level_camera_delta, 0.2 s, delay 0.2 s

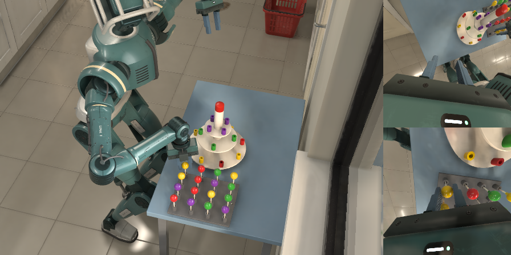R 3 1497 1241, 12 99 1, 98 -12 14, 28. L 109 1223 1723, 18 91 -38, -72 -15 -68, 44. Base. Camera 1577, 1 72 69, 100 -2 0

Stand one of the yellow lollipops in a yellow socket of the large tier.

R500497500500500500473 B500500500
